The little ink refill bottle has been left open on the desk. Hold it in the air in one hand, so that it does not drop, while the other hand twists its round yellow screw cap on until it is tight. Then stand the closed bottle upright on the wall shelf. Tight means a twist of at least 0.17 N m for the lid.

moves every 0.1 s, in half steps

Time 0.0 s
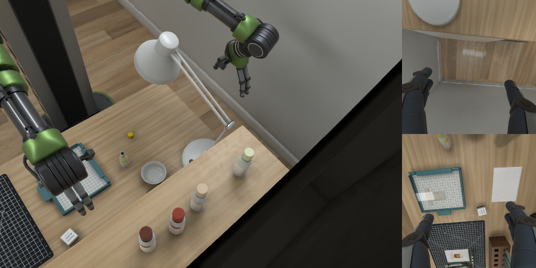C557 R437697327500600500565500424126t500425646i512574647m488574647e395611376 L549697434500600500435500576126t500575645i512426647m488426647e491612464

R498498502 L498498502
R498502502e505498495 L496502501e505498495
R498516502e505512495 L498516502e505512495
R497534504e503532496 L496534501e505532497
R497552504e506540493 L498552502e507542495
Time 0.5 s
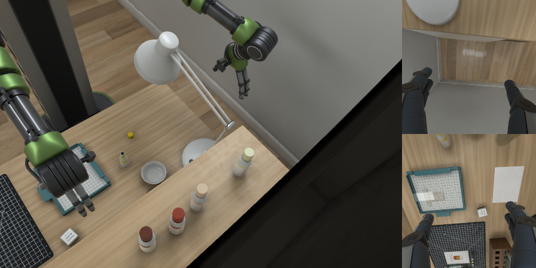C557 R437701327500600500565500424126t500425646i512574647m488574647e396613375 L549701434500600500435500576126t500575645i512426647m488426647e491615464

R498564502e508542489 L498564502e510544492
R498564502e508542489 L498564502e509546494
R498562502e508544491 L498560502e507546493
R495554503e503550495 L498552502e505550497
R495542503e500556500 L498542502e500556500
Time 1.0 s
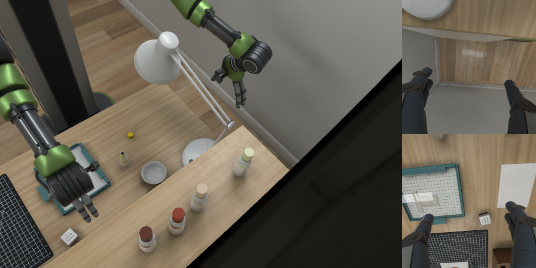C557 R437714327500600500565500424126t500425646i512574647m488574647e396624375 L549714434500600500435500576126t500575645i512426647m488426647e492625463

R495524503e498542502 Le498542500
hold
R498500502
hold
hold
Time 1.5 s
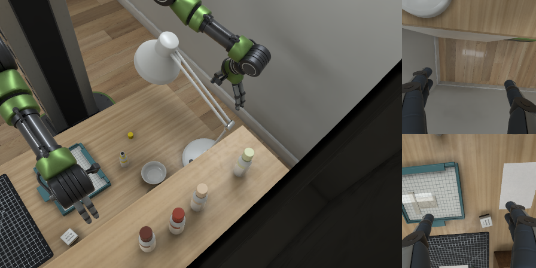C557 R437716327500600500565500424126t500425646i512574647m488574647e395630376 L549716434500600500435500576126t500575645i512426647m488426647e491631464

R500500502500502498500t500503500i500497500m500497500 L496502501498504498500t500497500i500504500m500504500
R501504504501502494500t500512500i500489500m500489500 L493508503497506493500t500488500i500512500m500512500
R503508507502504490500i500489500m500489500 L489516502496514489500t500488500i500512500m500512500
R506510509501506484500t500511499i500490499m500490499 L489524502495518483500t500489500i500511500m500511500
R510514512502510480500t500511499i500490499m500490499 L485536505493526476500t500489500i500511500m500511500
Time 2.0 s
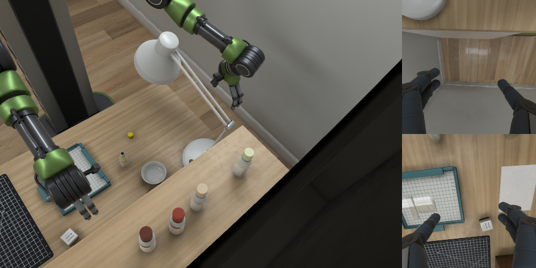C557 R439718328506600501563497422103t500439646i512560647m488560647e394631376 L549720434506600498441506581103t500561646i512441647m488441647e487636466

R511518517503514474500t500511500i500489500m500489500 L480546506488534469500t500489500i500511500m500511500
R512518519506516471500t500512500i500488500m500488500 L476552509485542464500t500489500i500511500m500511500
R514518523507518467500t500512500i500487500m500487500 L471554510482546460500t500489500i500511500m500511500
R515516528508518463500t500512500i500488500m500488500 L463550511482550456500t500489500i500511500m500511500
R514514531508518463500t500502500i500499500m500499500 L455544509483552452500t500489500i500511500m500511500
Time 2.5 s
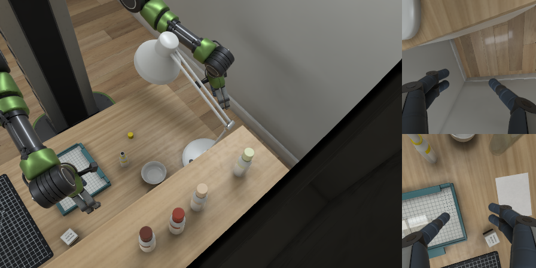C557 R442722332528596503552488415068t500457645i512542647m488542647e387638381 L544731435529594481473527592069t500544646i512458647m488458647e467650476

R511510535508520461500t500508500i500494500m500494500 L448532506488554451500t500489500i500512500m500512500
R509508537508520461500t500503500i500496500m500496500 L441522500492556451500t500499500i500501500m500501500
R506506540510520461500t500505500i500495500m500495500 L432510492497556453500t500492498i500506499m500506499
R506504542510520463500t500504500i500497500m500497500 L423502486501558455500t500496500i500504500m500504500
R505502546510520463500t500514498i500490499m500490499 L415494479506560458500t500495500i500505500m500505500
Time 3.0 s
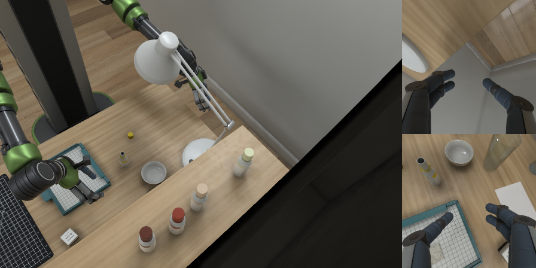C557 R445723339550586504537482409059t500462646i512538647m488538647e377647390 L533734434546581464516532593050t500534645i512467647m488467647e442657492

R505502548510520463500t500504500i500497500m500497500 L406490471510562461500t500492499i500507499m500507499
R504502552510520463500t500497500i500501500m500501500 L398486461513564466500t500499500i500501500m500501500
R503502554510520463500 L391484455518564471500
R501504553508522463500i500502500m500502500 L385482452523564476500i500499500m500499500
R501504553508524463500 L381482451530564482500t500501500
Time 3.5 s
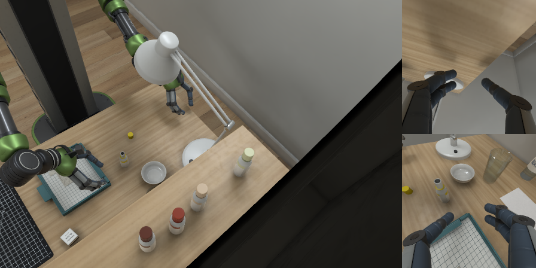C557 R446724350573568499516482403055t500464645i512536646m488536646e367653402 L509731424544575451565511575045t500532645i512470646m488470646e430657506

R501504553508526463500 L381484451535562487500
R501504555506526462500 L382484449538562491500
R501504557505526464500 L386486448542560494500
R501504557505528466500 L389486445543558499500
R503504558507528467500 L394488438545556501500
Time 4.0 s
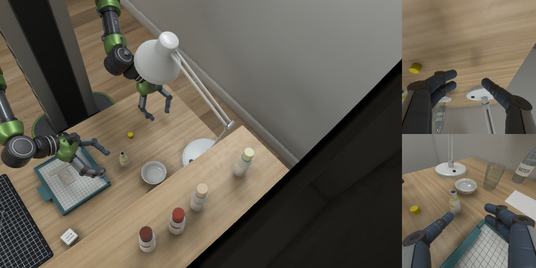C557 R447724361586548486493485401055t500463645i512536646m488536646e358657416 L485728413529587459591489541045t500532645i512470646m488470646e432657510

R503502558506528469500 L400488431546556505500
R501502555506528471500 L411488427547556510500
R498502551506528473500 L421490427546552513500
R497504544507528477500 L437492436544546515500
R497506536508526481500 L453496448540540516500
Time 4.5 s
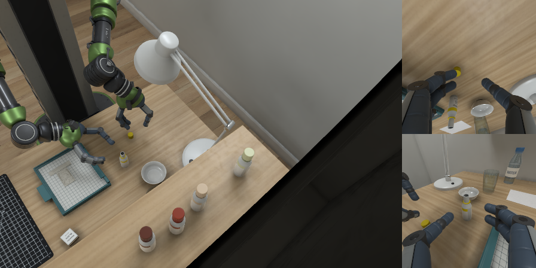C557 R448724371590532470471494405055t500463645i512536646m488536646e350657428 L468727399511598483599489501045t500532645i512470646m488470646e436657495

R496504528507522485500 L471500463534532515500
R496504520506520489500 L483502474528526514500
R495504513504516493500 L491502486520518512500
R496502507503510495500 L495500493514512509500
R497502505
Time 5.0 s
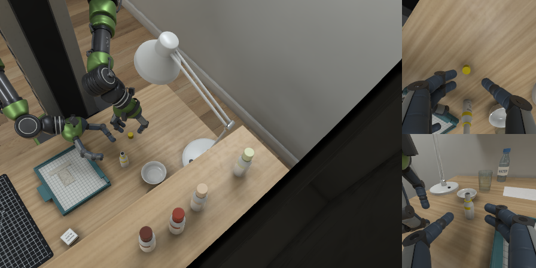C557 R447725374588528461459500409055t500463645i512536646m488536646e347657432 L465727395500600499599499484045t500532645i512470646m488470646e437656483

R499500504500502498500
L500500502
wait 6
R500498502
L499498504
hold
hold
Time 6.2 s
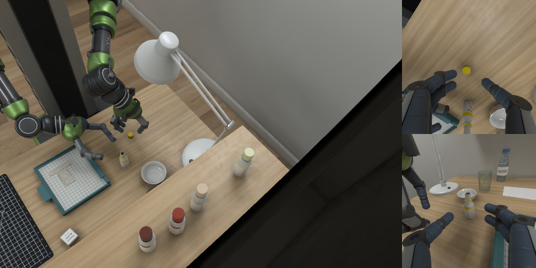C557 R447725374588527460459500409055t500463645i512536646m488536646e347657432 L465727395500600500599500484045t500532645i512470646m488470646e438656483

R500498502
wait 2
R504504501t500505500i500495500m500495500 L500504502
R511508498 L502510502
R524518493t500505500i500495500m500495500 L503518505
R535524487t500504500i500495500m500495500 L505526505
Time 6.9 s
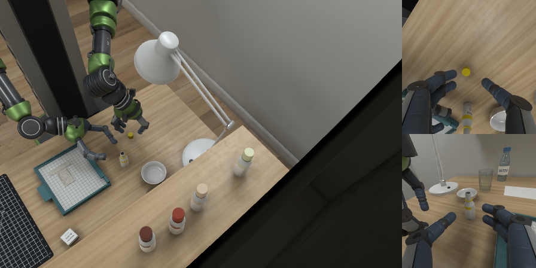C557 R449727374588527460459500409046t500468645i512531646m488531646e348657430 L465729395500600500599500484045t500532645i512470646m488470646e438656482

R545528481500500502500t500506499i500496499m500496499 L505534505
R549528479t500502500i500498500m500498500 L503540505
R547524481t500506499i500495499m500495499 L503540505
R540518484t500499501i500501501m500501501 L501534504500500500500
R526510491i500500501m500500501 L502524502
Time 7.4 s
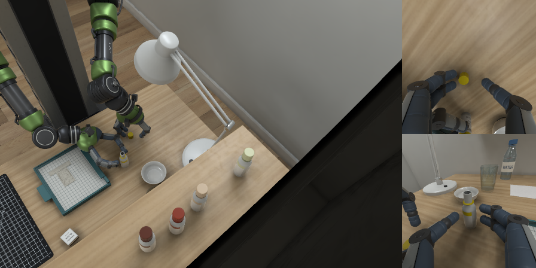C557 R459733370588528460459500409037t500473645i512527646m488527646e358657420 L466737396500600500599500484045t500532645i512470646m488470646e438656481

R515504495t500503501i500497501m500497501 L500514502t500496500i500504500m500504500
R509502498t500505500i500495500m500495500 Lt500495500
Rt500506500i500494500m500494500 L498504502t500495500i500504500m500504500
Rt500506500i500494500m500494500 Lt500495500i500504500m500504500
Rt500505500i500495500m500495500 Lt500495500i500504500m500504500
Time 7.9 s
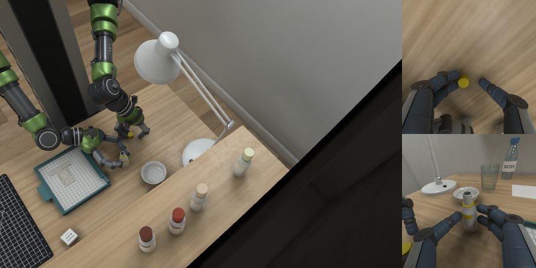C557 R460733369587528460459500409025t500479646i512521647m488521647e360657418 L466739396500600500599500484033t500525645i512475646m488475646e438656480

Rt500505500i500494500m500494500 Lt500495500i500504500m500504500
Rt500502499i500498499m500498499 Lt500495500i500504500m500504500
Rt500511496i500492497m500492497 Lt500495500i500504500m500504500
Rt500520491i500485494m500485494 Lt500495500i500504500m500504500
Rt500525487i500480492m500480492 Lt500496500i500504500m500504500
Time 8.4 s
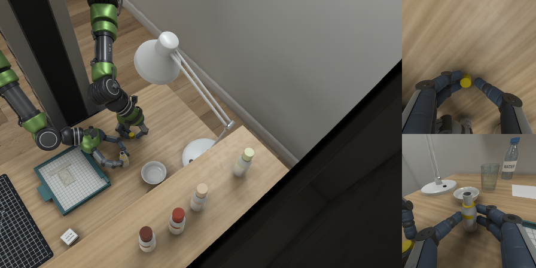C557 R460733369587528460459500409020t500482645i512519647m488519646e360657418 L466739396500600500599500484020t500517645i512481646m488481646e438656480

Rt500524488 Lt500496500i500504500m500504500
Rt500523490i500479492 Lt500495500i500504500m500504500
Rt500522490m500480492 Li500504500m500504500
Lt500501500i500504500m500504500
Lt500495498i500503499m500503499
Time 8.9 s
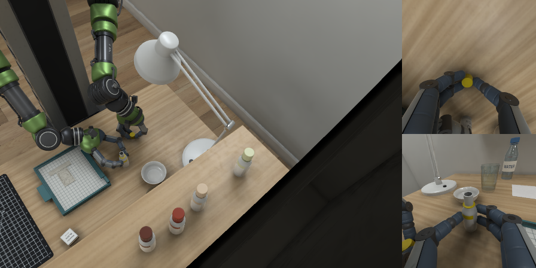C557 R460733369587528460459500409019t500483644i512520647m488519646e360657418 L466739396500600500599500484013t500515646i512485647m488485647e438656480

Lt500485493i500509496m500509496
Lt500477488i500515493m500515493
Lt500477487i500518492m500517492
Lt500479489m500518492
Lt500480490
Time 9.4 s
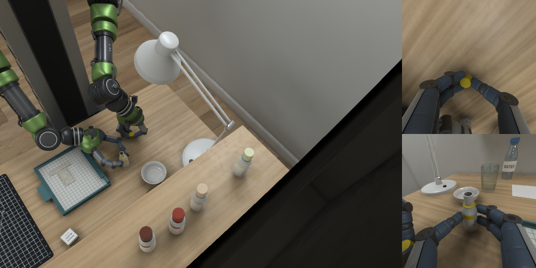C557 R460733369587528460459500409019t500483644i512520647m488519646e360657418 L466739396500600500599500484007t500510643i512486646m488486646e438656480

hold
R500498500 L500498502500496500500
R500496500 L500496502498492502500
R499492496500498500500 L500492502493482503500
R497490493500496500500 L499488504489472504500
R494486489498494500500 L499484504486458507500
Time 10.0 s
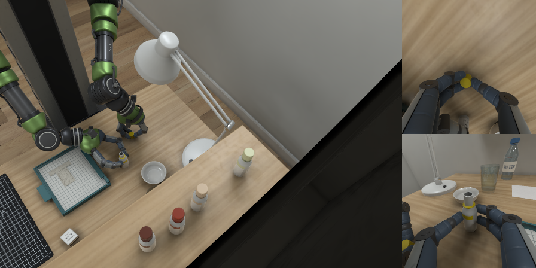C557 R460732368588528461460500408019t500483644i512520647m488519646e360657418 L466738396499600497600501492007t500510643i512486646m488486646e438656481

R493480484 L496480501482444509500
R488478477498496500500 L493476494477430512500
R483474472 L488476489475418513500
R478474467498498502500 L484474480474410515500
R475474464 L481474474474406515500t500481491i500519492m500519492
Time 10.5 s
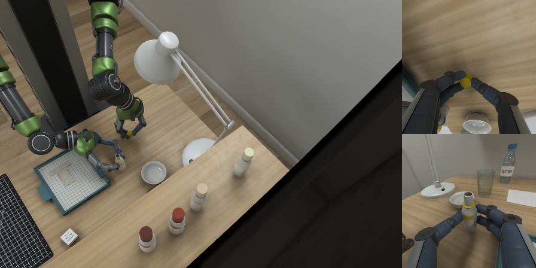C557 R458728363589528463462499407019t500483644i512520647m488519646e359657418 L464733394496598480591512540007t500510643i512486646m488486646e438656482

R472474466t500521491i500478491 L478474467474404517500
R470476467498500500500 L477474463476402518500
R469480471t500523489i500480492 L475474460476400518500
R471484474498502500500 L476472458478400518500
R472486476 L478470457480400518500
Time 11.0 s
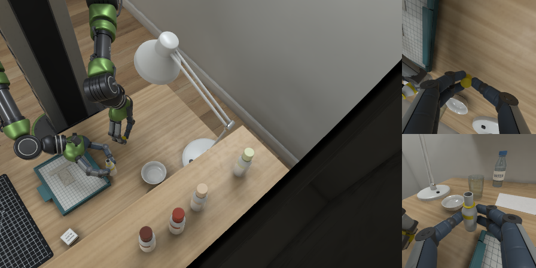C557 R452724356589527463463498407019t500483644i512520647m488519646e357657418 L460728386506592462542532585008t500511644i512486646m488486646e438655476

R472488478498502502500 L478470457482400519500
R471490480 L478470457482400519500
R471490482 L478470457484400519500
R473492482498502502500 L480466457484400519500
R473494482 L480464457485400522500
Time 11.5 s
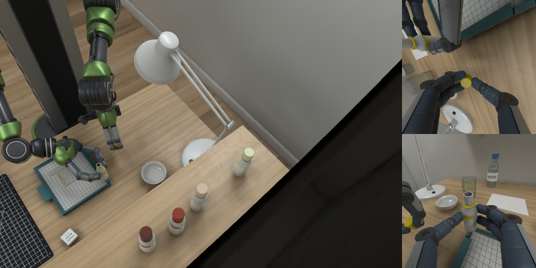C557 R446722352588528462462496408019t500483644i512520647m488519646e356657419 L456722376522589461473544585007t500511644i512486646m488486646e439652468

R473494482498504502500 L482462458487400522500
R473496484 L482462458487400522500
R475498485498504500500 L482462460489400522500
R477500485498504500500 L480462459491400525500
R480500488496504499500 L478460459491400525500
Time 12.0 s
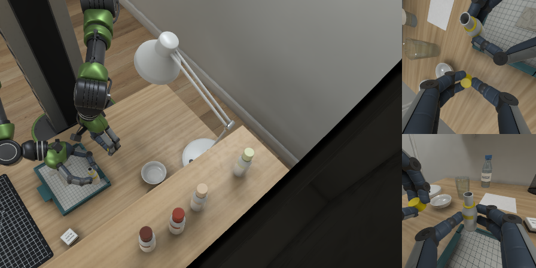C557 R441722348587528460460495409019t500483644i512520647m488519646e355657419 L452715367533591474418541540007t500511644i512486646m488486646e440650460

R484502491 L478458459492400527500
R487502493498504502500 L475458460492400527500
R492504498 L475458460494400529500
R497504504 L473460462494402529500
R502502511498502502500 L475464462494402529500
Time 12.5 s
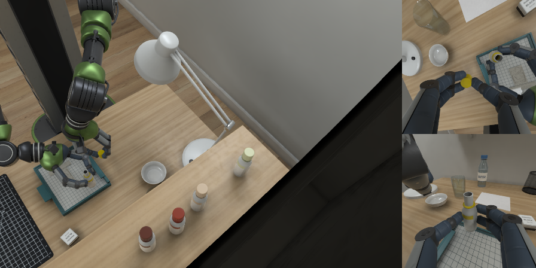C557 R438722346586528457458493410019t500483644i512520647m488519646e355657420 L447706358527596492407524473007t500511644i512486646m488486646e440646454

R507498518498500502500 L476474469496408530500
R509494524 L479482473496414528500
R512490529 L484492480497426524500
R512488529498498500500 L489498485498440520500
R511488527 L494502491497454516500
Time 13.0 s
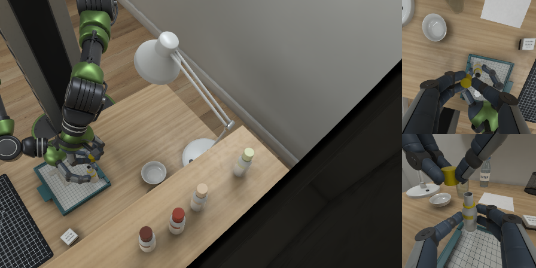C557 R440722350586528457458492410019t500483644i512520647m488519646e353657423 L443703352511599501435508424007t500511644i512486646m488486646e440645451

R508488522498498500500 L497504495498468512500
R505492515 L498504500498480508500
L500502502
Lt500481491i500518491m500519491
L502498502498498500500
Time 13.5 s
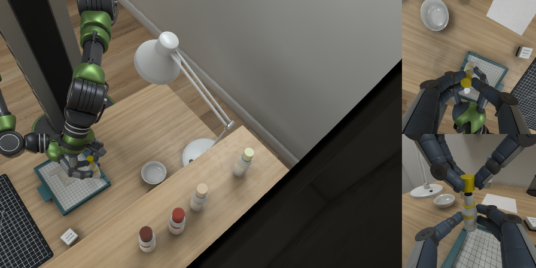C557 R441720353586527458458492409019t500483644i512520647m488519646e352657425 L442704351504600502447504415008t500511644i512486646m488486646e440645452

hold
hold
hold
hold
hold
L497502504
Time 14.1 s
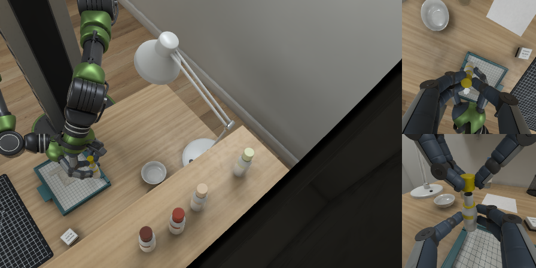C557 R441720353586527458459492409019t500483644i512520647m488519646e352657425 L442704351505600501448503415007t500511644i512487645m488487646e440645452

L497506505498500498500
L495510505
L497514505496500497500
L498516502
L500518502
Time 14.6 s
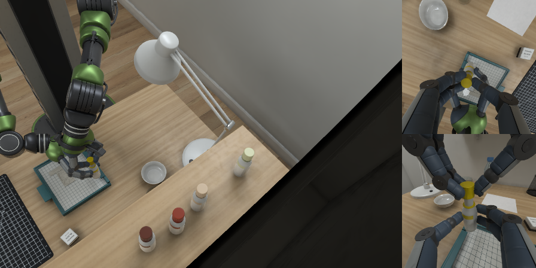C557 R441720353586527458459492409019t500483644i512520647m488519646e352657425 L442707352506600500448503415007t500511644i512487645m488487645e440646453

L500516500
L500514500500504500500
L500510502500520498500
L499506504503544496500
L497502505503572495500
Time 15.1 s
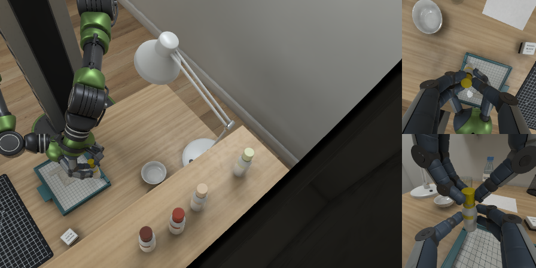C557 R441721353586528458459492409019t500483644i512520647m488519646e352657425 L442709352508600499436504423007t500511644i512487645m488487645e440645452

L497502505504596493500
L496502507504612491500
L498502508504620491500
L498502508506624491500
L498500508506626493500
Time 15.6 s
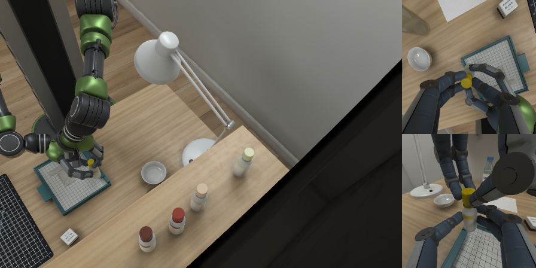C557 R441721353586527458458492409019t500483644i512520647m488519646e352657425 L441709352512599494401512492007t500511644i512487645m488487645e442640443

R499496504 L498500508506626491500
R499496504 L500500510506626491500
L502500511506624491500
L502500511508624491500
L502500509508624491500
